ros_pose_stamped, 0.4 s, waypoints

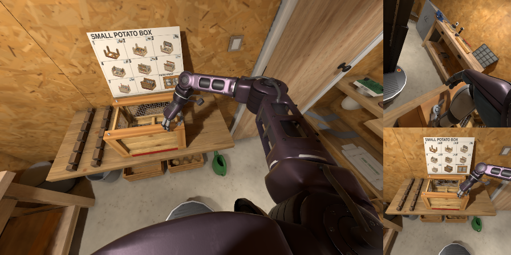R 480 -9 238, 0 0 -100, -47 88 0, 66, tips 9 -1 104, 19 78 106, 5 78 105, -8 34 55, -18 33 50. Base. Head -11 54. Camera 124 -16 702, 57 -11 -81, -20 -98 0
pose: {position: {x: 0.4800, y: -0.0094, z: 0.2380}, orientation: {x: 0.242, y: -0.970, z: 0.000, w: 0.002}}
gripper: {position: 0.0664}
thumb: {thumb_x: 0.0086, thumb_y: -0.0009, thumb_z: 0.1042}
index: {index_x: 0.0194, index_y: 0.0779, index_z: 0.1055}
middle: {middle_x: 0.0052, middle_y: 0.0784, middle_z: 0.1054}
ring: {ring_x: -0.0082, ring_y: 0.0338, ring_z: 0.0551}
little: {little_x: -0.0182, little_y: 0.0329, little_z: 0.0498}
base: {forward: 0.0000, left: 0.0000, turn_left: 0.000}
head: {pan: -0.199, tilt: 0.950}

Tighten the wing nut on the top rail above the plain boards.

pose: {position: {x: 0.4665, y: -0.0123, z: 0.2374}, orientation: {x: 0.241, y: -0.971, z: 0.000, w: 0.002}}
gripper: {position: 0.0686}
thumb: {thumb_x: 0.0146, thumb_y: -0.0029, thumb_z: 0.1042}
index: {index_x: 0.0194, index_y: 0.0780, index_z: 0.1055}
middle: {middle_x: 0.0052, middle_y: 0.0786, middle_z: 0.1054}
ring: {ring_x: -0.0083, ring_y: 0.0338, ring_z: 0.0559}
little: {little_x: -0.0181, little_y: 0.0329, little_z: 0.0498}
base: {forward: -0.0001, left: 0.0000, turn_left: 0.000}
